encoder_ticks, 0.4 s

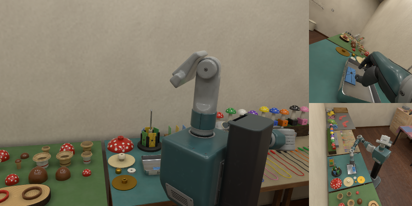R joints 111 114 -131 132 137 -31 -72, 346 -217 63, 29 46 -84, 55 63 54, 10, tips 15 29 124, 15 65 126, 6 43 74, -10 40 65, -22 39 59. Torso joints 592. Base. Camera -314 581 653, 67 -68 -29, -70 -71 5
3310,3351,552,3546,3602,1695,1227,10,15,29,124,15,65,126,6,43,74,-10,40,65,-22,39,59,592,0,0,2048

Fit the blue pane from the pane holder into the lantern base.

3305,3339,582,3524,3603,1672,1247,9,14,29,124,15,63,125,6,43,73,-10,40,65,-21,39,59,592,0,0,2048
